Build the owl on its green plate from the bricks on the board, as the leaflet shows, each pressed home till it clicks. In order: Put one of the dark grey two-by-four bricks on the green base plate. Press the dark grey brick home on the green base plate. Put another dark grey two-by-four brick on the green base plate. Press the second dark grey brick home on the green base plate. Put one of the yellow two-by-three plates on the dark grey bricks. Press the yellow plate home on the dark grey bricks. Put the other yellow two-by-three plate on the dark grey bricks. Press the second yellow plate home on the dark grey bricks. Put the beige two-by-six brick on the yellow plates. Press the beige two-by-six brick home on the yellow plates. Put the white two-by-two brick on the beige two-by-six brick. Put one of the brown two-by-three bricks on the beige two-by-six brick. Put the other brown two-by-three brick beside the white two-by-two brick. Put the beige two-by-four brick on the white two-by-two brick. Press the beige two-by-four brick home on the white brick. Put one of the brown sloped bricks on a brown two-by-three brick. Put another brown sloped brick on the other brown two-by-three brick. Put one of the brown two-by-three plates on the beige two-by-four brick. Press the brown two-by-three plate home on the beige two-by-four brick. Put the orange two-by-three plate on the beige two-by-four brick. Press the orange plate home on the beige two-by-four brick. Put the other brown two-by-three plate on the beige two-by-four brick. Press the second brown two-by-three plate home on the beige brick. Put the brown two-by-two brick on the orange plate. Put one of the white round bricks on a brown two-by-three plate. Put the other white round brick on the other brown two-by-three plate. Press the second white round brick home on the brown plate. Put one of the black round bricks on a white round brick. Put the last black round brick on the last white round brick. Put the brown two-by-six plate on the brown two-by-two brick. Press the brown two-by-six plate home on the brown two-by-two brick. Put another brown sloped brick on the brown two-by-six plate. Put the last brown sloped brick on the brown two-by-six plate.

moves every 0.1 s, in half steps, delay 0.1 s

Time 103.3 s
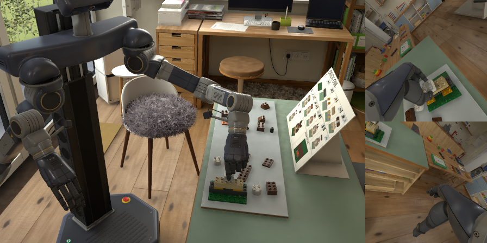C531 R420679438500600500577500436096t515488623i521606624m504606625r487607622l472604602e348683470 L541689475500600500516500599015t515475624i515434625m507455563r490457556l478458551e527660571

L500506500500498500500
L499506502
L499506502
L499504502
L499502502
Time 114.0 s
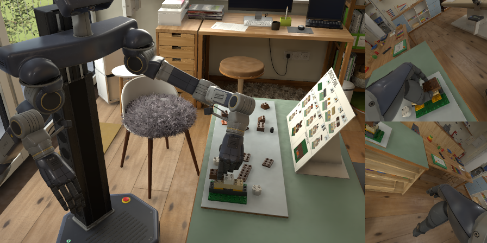C531 R420679438500600500577500436096t515488623i521606624m504606625r487607622l472604602e348683470 L534689476481598503515500599015t515475624i515434625m506456563r490458556l478458551e526661569

L501508503t503481495m500499500r500499499
L501506503
L499504502
L499502502
L499502502
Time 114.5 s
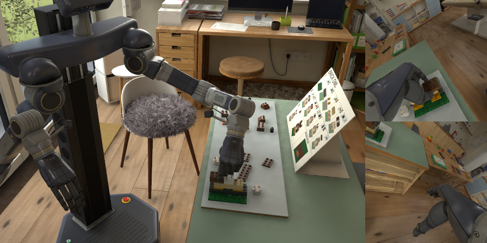C531 R420679438500600500577500436096t515488623i521606624m504606625r487607622l472604602e348683470 L534691476481598503515500599015t516475625i515434625m506455563r490457556l478458551e525662569

hold
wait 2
L499506502t503477493i503521493
L499510502t503476492i503522492
L499514502
L497518501
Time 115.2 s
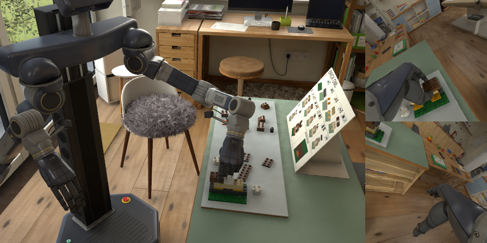C531 R420679438500600500577500436096t515488623i521606624m504606625r487607622l472604602e348683470 L534692476481598503515500599015t516474624i515434625m506455563r490457556l478458551e525663569

L497520501
L498518503
L498518503
L499516502
L499512502
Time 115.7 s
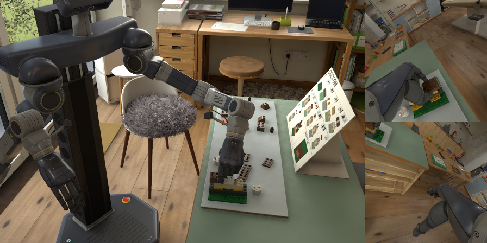C531 R420679438500600500577500436096t515488623i521606624m504606625r487607622l472604602e348683470 L534693476481598502515501599015t516475624i515434625m506455563r490457556l478458551e525663569

L499506502
L499502502
L499500502
hold
hold
Lt501488497i502511497
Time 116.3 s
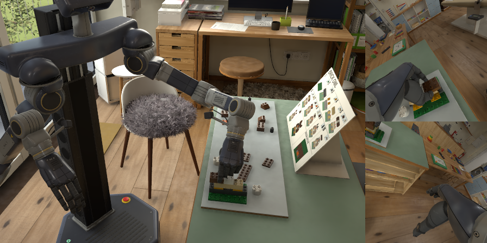C531 R420679438500600500577500436096t515488623i521606624m504606625r487607622l472604602e348683470 L534693476481598503515500599015t515475624i515434625m506455563r490457556l478458551e525663569

L499500502t501500500i500501500
L499498502t500502500i500499500
L499494502t500502500i500498500
L500482504500498500500t500503500i500497500
L502468508500496500500t500505500i500493500m500501503r500501502l500501501e509482508
L515466531499490497500t500504500m500501506r501503503l500500503
L528474557499482497500m500500506r500502506l500501504
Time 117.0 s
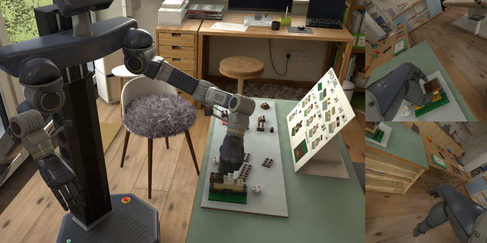C531 R420679437500600500577500436096t515488623i521606624m504606625r487607622l472604602e348683470 L534689476481598503513500599022t515480624i515429625m506455564r490458556l478458551e526661570

L541486583499472497500m500500506r500501504l501503504
L551496602500464496500m500501505r500500503l501502505
L553502610500460496500m500501504r500500502e481524595
L554506608500456496500m500500502r500500502e474522591
L554510608503452495500m500500501r500500502l500500502e466524582
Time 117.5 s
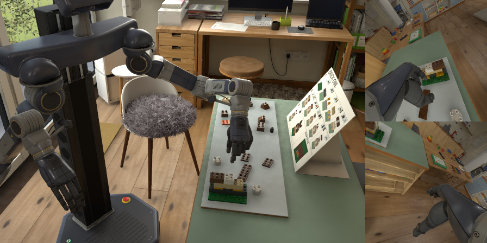C531 R420679438500600500577500436096t515488623i521606624m504606625r487607622l472604602e348683470 L546686499485599497485500599026t515482624i515425625m506457573r490460562l479461558e524666591

L552510607504450493500r500500502e462522573
L552510607504448493500r500500502e461520565
L552510607505448496500e462518556
L553510605505450496500e463516546
L553510605506450494500e464512539
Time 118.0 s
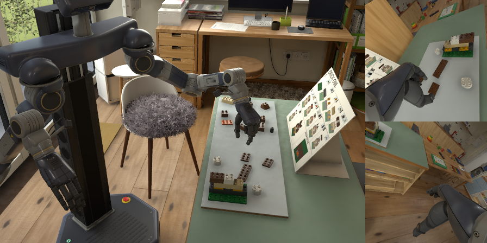C531 R420679438500600500577500436096t515488623i521606624m504606625r487607622l472604602e348683470 L562689529493600494440500580026t515482624i515425625m506457574r490460565l478461560e513673612

L553510605507450495500e470508533
L553512605506452497500e475506527
L555512606506454497500e479502525
L554510604506458497500e484498521
L549510596505464498500e488496516
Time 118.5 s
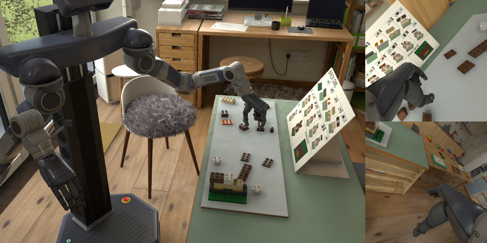C531 R420679438500600500577500436096t515488623i521606624m504606625r487607622l472604602e348683470 L577692559498600497410500543026t515482624i515425625m506457574r490460566l478461560e504675621

L543512586504472497500e490498513
L530516561504482497500e491502509
L515518531503490499500
L505512512
hold
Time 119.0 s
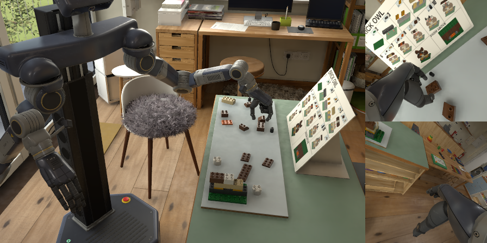C531 R420679438500600500577500436096t515488623i521606624m504606625r487607622l472604602e348683470 L587696578500600500402500521026t515482624i515425625m506457574r490460566l478461560e502675624

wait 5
L498498499
hold
hold
hold
L499516493498500499500
L498534487
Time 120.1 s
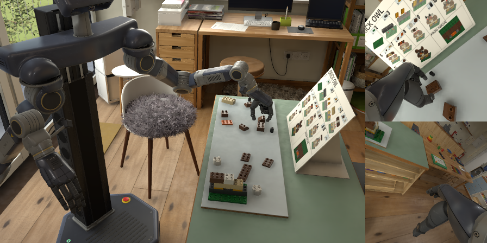C531 R420679438500600500577500436096t515488623i521606624m504606625r487607622l472604602e348683470 L588697578500600500402500521026t515482624i515425625m506457574r490460566l478461560e502675624

L499538490
L499528497501498498500
L497516501
hold
hold
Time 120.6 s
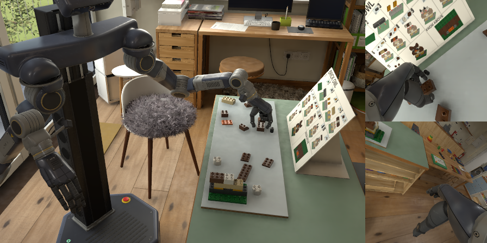C531 R420679438500600500577500436096t515488623i521606624m504606625r487607622l472604602e348683470 L588705576501600500402501520026t515482624i515425625m506457574r490460566l478461560e499679621

hold
Lt500495500i500505500
hold
Li500505500
Lt500497500i500505500
Lt500497500
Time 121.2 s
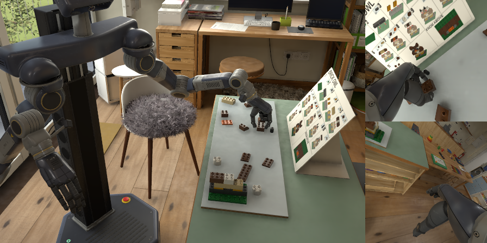C531 R420679438500600500577500436096t515488623i521606624m504606625r487607622l472604602e348683470 L588705577501600500402501520019t515477624i515430625m506457574r490460566l478461560e499679621

Lt500497500i500505500
Lt499500500i500501500
Lt500494499i501507498m500500499r500500499l501500499
Lt501487497i502513496m500500497r500500497l501500497
Lt502483496i502516495
L498488499500502500500m500500497r500500497l501500497
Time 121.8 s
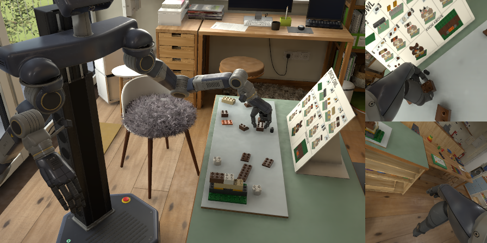C531 R420679438500600500577500436096t515488623i521606624m504606625r487607622l472604602e348683470 L588705577501600500402501520016t515476624i516434625m506457573r490460564l479461559e499679621

L497468496t502483496i502515496m500500497r500500497l501500497
L491456479498508499500m500500497e518478505
L478454449500520500500m500500497r500500497l500500498
L467460420500530500500
L461468398500540500500i502516495m500500497r500499497l500500498
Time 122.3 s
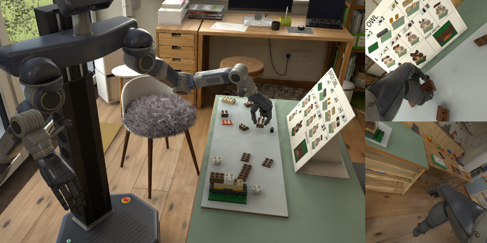C531 R420679438500600500577500436096t515488623i521606624m504606625r487607622l472604602e348683470 L586697571501600500404501528015t515475624i516434625m506456568r490460560l479461555e502675622

L456476386500546500500e536484477
L454480385499550502500m500500497l500499498e539480471
L454482385499554502500e539480462
L454480385500556500500m500499498r499499499l500499499e542478455
L454482385500556500500e544478447
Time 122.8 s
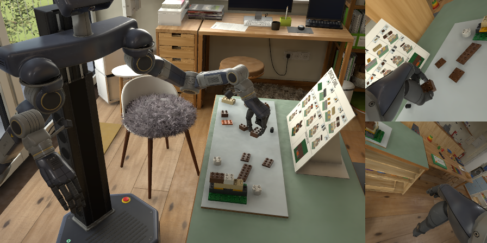C531 R420679438500600500577500436096t515488623i521606624m504606625r487607622l472604602e348683470 L574690540500600500426500567015t516475624i515434625m506456564r491459557l479460552e512671614

L454482385499556502500e545474440
L454482385497556501500m500499500r500498499l500499499e543470432
L454482385498556499500
L454482385498554499500
L454484385500550500500
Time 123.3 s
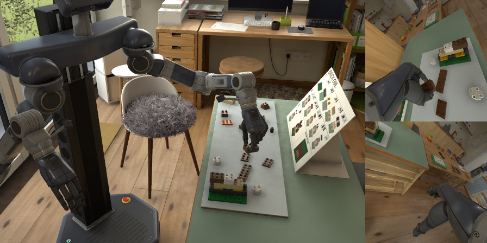C531 R420679438500600500577500436096t515488623i521606624m504606625r487607622l472604602e348683470 L562686507500600501472499596016t516475624i515434625m506455563r490457556l478459551e524663596

L457488389500544500500
L458492394498538499500e512466406
L466500414498528499500
L477510446498518499500
L488512473497508501500
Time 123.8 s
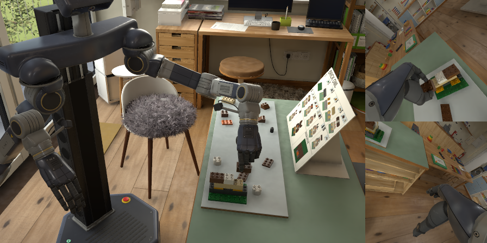C531 R420679437500600500577500436096t515488623i521606624m504606625r487607622l472604602e348683470 L551684477500600501511499599016t516475624i515434625m506455563r490457556l478459551e529655571

hold
hold
hold
hold
hold
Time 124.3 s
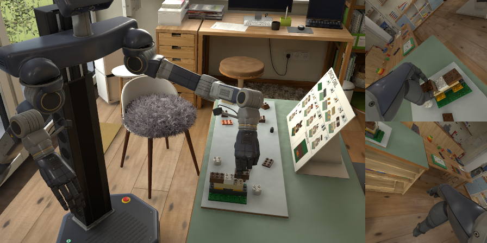C531 R420679438500600500577500436096t515488623i521606624m504606625r487607622l472604602e348683470 L549685474500600500515500599016t516475624i515434625m506455563r490457556l478459551e528655567

hold
hold
L500500504
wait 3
L500508500
L500516500
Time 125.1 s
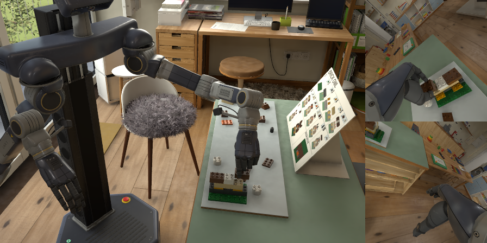C531 R420679438500600500577500436096t515488623i521606624m504606625r487607622l472604602e348683470 L549685474500600500515500599016t516475624i515434625m506455563r490457556l478459551e528655568

L500518500
L497516501
L496514503
L496508503
L498506503
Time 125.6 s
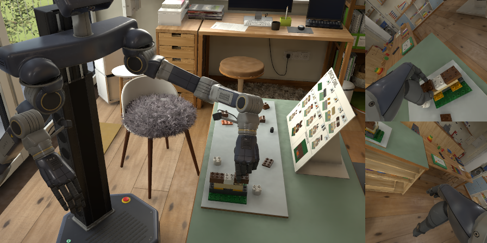C531 R420679438500600500577500436096t515488623i521606624m504606625r487607622l472604602e348683470 L549690474500600500515500599016t516475624i515434625m506455563r490457556l478459551e527658568

L499504502
L499502502
L499502502
hold
hold
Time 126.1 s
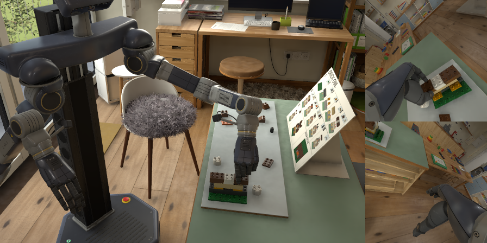C531 R420679438500600500577500436096t515488623i521606624m504606625r487607622l472604602e348683470 L549691474500600500515500599016t516475624i515434625m506455563r490457556l478459551e527658568

hold
L499502502500502500500t501479494i503519494
Lt501478493i503520493
L497502501500502500500t501477493i503522493
L497504501
L497506501
L497510501
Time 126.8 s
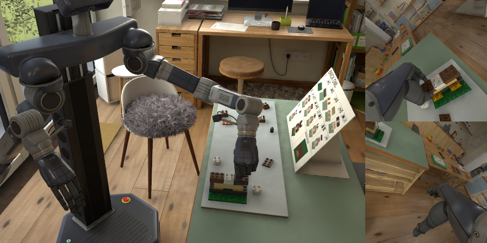C531 R420679438500600500577500436096t515488623i521606624m504606625r487607622l472604602e348683470 L549692474500600500516500599015t516474624i515434625m506455563r490457556l478459551e527658568

L499514502
L499518502
L499520502
L499520502
hold
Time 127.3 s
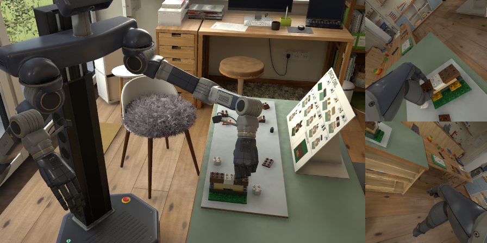C531 R420679438500600500577500436096t515488623i521606624m504606625r487607622l472604602e348683470 L549693474500600499516501599015t516474624i515434625m506455563r490457556l478459551e526659568

hold
L499512502
L499508502
L497504501
L497502501
hold
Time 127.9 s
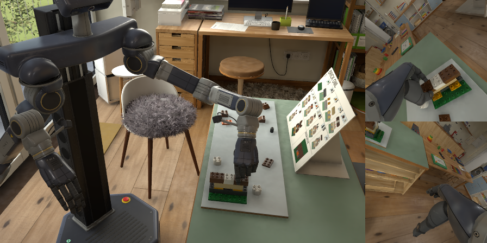C531 R420679438500600500577500436096t515488623i521606624m504606625r487607622l472604602e348683470 L549692474500600500516500599015t516475624i515434625m506455563r490457556l478459551e526659567

hold
L499502502t501488497i502511497
Lt501500500i500501500
L499500502t500502500i500499500
L499496502t500502500i500497500
L498482503t500503500i500496500
L498468508500496500500t500506500i500493500m500501503r500501502l500501501e509482508
L501466535500486500500t499504500m500501506r500503503l501502505
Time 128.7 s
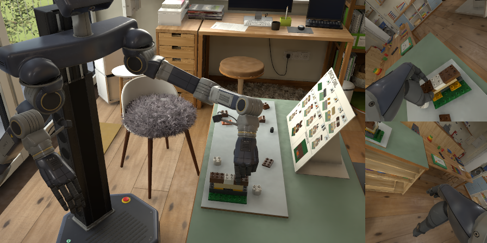C531 R420679437500600500577500436096t515488623i521606624m504606625r487607622l472604602e348683470 L549691474500600500516500599020t516478624i515431625m506455563r490457556l478459551e527658567

L502472565500478500500r500502506l500501504
L505486594499468497500m500500506r500501504l500501503
L504498615500458496500m500500505l501501504
L505502622501450498500m500501505r500500502l501501504
L505504622501446498500r500500502e462532600
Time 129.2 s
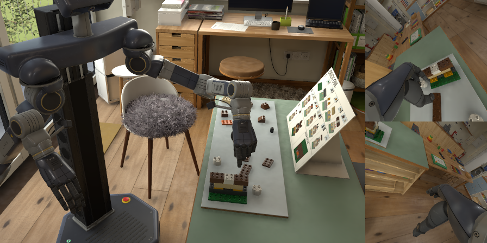C531 R420679438500600500577500436096t515488623i521606624m504606625r487607622l472604602e348683470 L550685493502600500490500600026t515482624i515425625m506456571r490460561l478461556e526663587

L505506622502444497500r500500502e455530592
L505508622504442497500r500500502l500500501e451532580
L506508620504440497500r500500502e447530569
L507506619505438496500r500500502
L508508617506436497500
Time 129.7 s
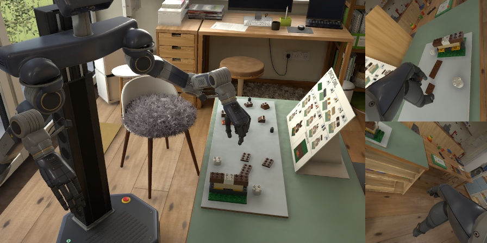C531 R420679438500600500577500436096t515488623i521606624m504606625r487607622l472604602e348683470 L552687527504600502440501580026t515482624i515425625m506457574r490460565l479461559e512672612

L507508614505436498500
L508508612505438498500
L508506612505438498500e458512529
L507506614507438499500e465506526
L507508614507436499500e468506521
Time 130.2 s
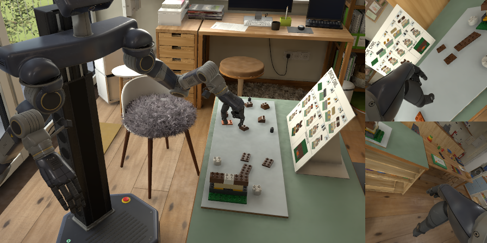C531 R420679438500600500577500436096t515488623i521606624m504606625r487607622l472604602e348683470 L554689559504600508405501531026t515482624i515425625m506457574r490460566l479461559e498679623

L507508614506436501500
L508508617506438501500
L509508622506438501500
L508508624507438504500e484496516
L508508624505440503500e488490518
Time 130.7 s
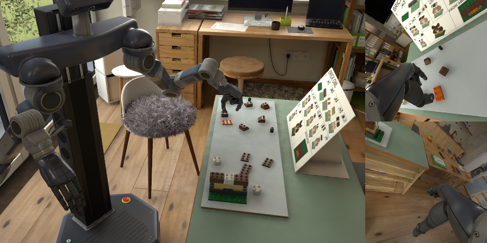C531 R420679438500600500577500436096t515488623i521606624m504606625r487607622l472604602e348683470 L556691591497599513404501472026t515482624i515425625m506457574r490460566l479461559e488682627

L508508624505442503500e488490516
L507508623505446503500e491488516
L508506621503452502500e494486515
L507508614503458502500e496488516
L506510600503466502500e498488512
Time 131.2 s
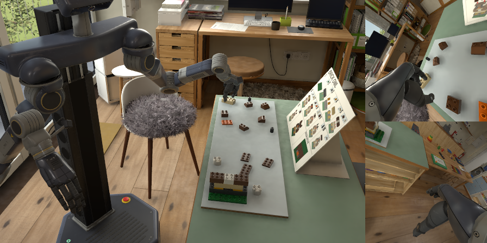C531 R420679438500600500577500436096t515488623i521606624m504606625r487607622l472604602e348683470 L558693625487599512432500427026t515482624i515425625m506457574r490460566l479461559e485679632

L503514568502478501500e496494507
L500518537502488501500
L499512513
hold
L498500499
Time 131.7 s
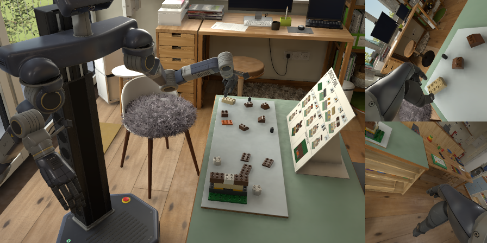C531 R420679438500600500577500436096t515488623i521606624m504606625r487607622l472604602e348683470 L559697641483598510447500415026t515482624i515425625m506457574r490460566l479461559e484677634

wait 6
L498498499
hold
hold
hold
L502518501
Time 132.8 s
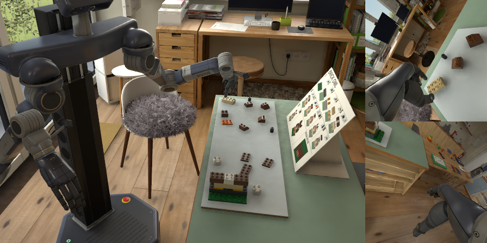C531 R420679438500600500577500436096t515488623i521606624m504606625r487607622l472604602e348683470 L559697641484598511447500415026t515482624i515425625m506457574r490460566l479461559e484678634

L504536500499500497500
L503538499
L500528500
L497514501
hold
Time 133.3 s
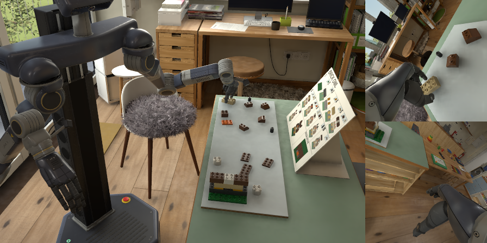C531 R420679438500600500577500436096t515488623i521606624m504606625r487607622l472604602e348683470 L560705641484598510447500415026t515482624i515425625m506457574r490460566l479461559e482681631

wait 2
Lt500495500i500505500
hold
Lt500495500i500505500
Lt500496500i500505500
Lt500496500i500505500
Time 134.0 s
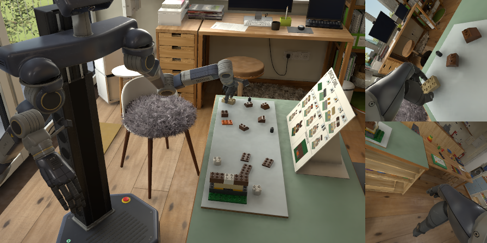C531 R420679438500600500577500436096t515488623i521606624m504606625r487607622l472604602e348683470 L560705641485598510447501415019t515477624i515429625m506457574r490460566l479461559e482681631

Lt500496500i500505500
Lt500497499
Lt501491498i502510498m500500498r500500498l500499498
Lt501485496i502516495m500500497r500500497l501500497
Lt501484496i502516495m500500497r500500497l501499497
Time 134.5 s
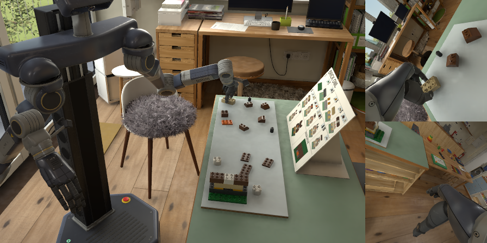C531 R420679438500600500577500436096t515488623i521606624m504606625r487607622l472604602e348683470 L560705641485598510447501415015t515475624i515433626m506457573r490460565l478461558e482681631

L500488500t501482496i502517495m500500497r500500497l501499497
L498470499500502500500m500500497r500500497
L496460482500510500500t502482495m500500497r500500497l500500498e508484511
L492458452500520500500m500500497r500500497l500500498e507488508
L488464422500530500500e507498499
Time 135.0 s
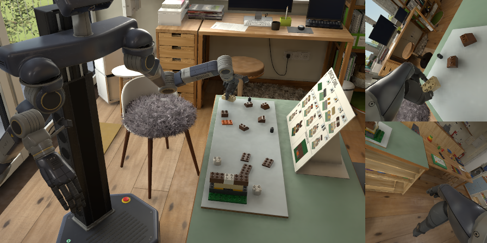C531 R420679438500600500577500436096t515488623i521606624m504606625r487607622l472604602e348683470 L560699638485598511443501418014t515474624i515433625m507457568r490460560l479460554e483679633

L487474396499538502500t501482495m500500497r500499497l500499498e508506491
L483482383499546502500e510508487
L482488380500550500500e510508487
L483490383500554500500t501483495m500499498r499499499l500499499e514506487
L483490383499556502500e519502487
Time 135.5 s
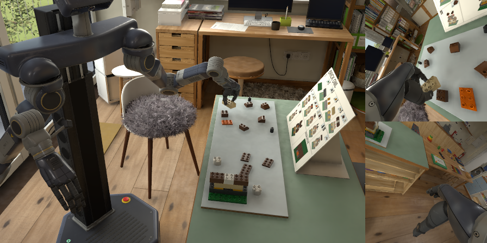C531 R420679438500600500577500436096t515488623i521606624m504606625r487607622l472604602e348683470 L556693608491598517414501448014t515474624i515433625m507457565r490459557l478459552e485680630

L483490383499558502500e524498486
L483490383497560501500m500499499r500499499e527496485
L484490386497562501500e531494485
L485490388500562500500e535492483
L484490390500562500500e539490480
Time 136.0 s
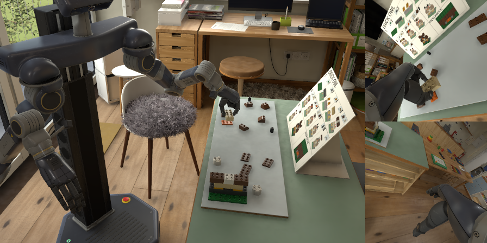C531 R420679438500600500577500436096t515488623i521606624m504606625r487607622l472604602e348683470 L552690575501598519400500504015t515474624i515433625m507455563r490458556l478458551e493680627

L484490390497562501500e540486479
L485490391497562501500e543484476
L486488394498562499500
L485490391498562499500
L486488389498560499500
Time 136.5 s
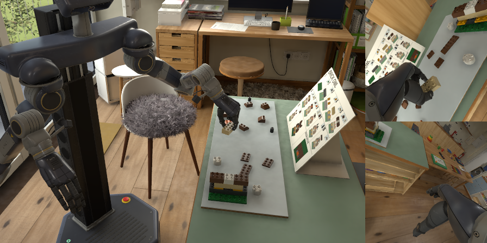C531 R420679438500600500577500436096t515488623i521606624m504606625r487607622l472604602e348683470 L548688544512598516420500560015t515474624i515433625m507455562r490457556l478458551e505675620

L486488389499560502500e551472453
L486490387499560502500e553468447
L487490385498560499500e549470438
L487488385498558499500e545470429
L488488383497554501500e540470421
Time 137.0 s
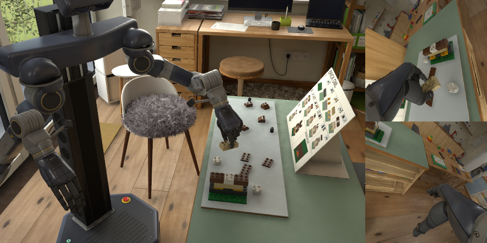C531 R420679438500600500577500436096t515488623i521606624m504606625r487607622l472604602e348683470 L545685512518598508466499594015t515474624i515433625m507455562r490457556l478458551e519668605

L488488383497550501500e534470416
L489488388498544499500e527470412
L490490396498538499500e517472413
L491498414497530501500e508480429
L495506447497518501500
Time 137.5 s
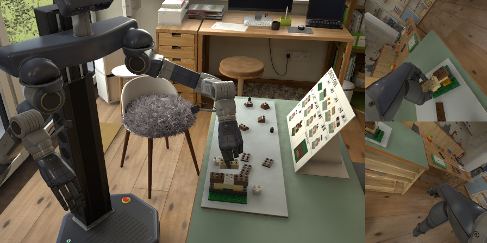C531 R420679437500600500577500436096t515488623i521606624m504606625r487607622l472604602e348683470 L541683481519598500509498600015t515474624i515433625m507455562r490457556l478458551e528659581

L500508475498508499500
L502504492
hold
L501500503
hold
hold
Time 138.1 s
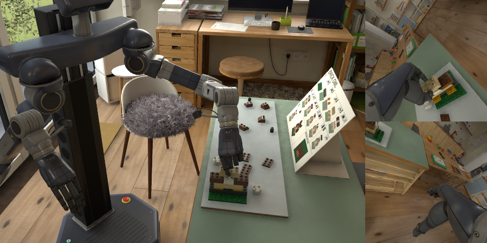C531 R420679438500600500577500436096t515488623i521606624m504606625r487607622l472604602e348683470 L541685475519598498515499599015t515474624i515433625m507455562r490457556l478458551e528657574

hold
hold
hold
L500498504
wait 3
L502502501
L503506499500502500500
L503508499t500483496i503518495r500499500
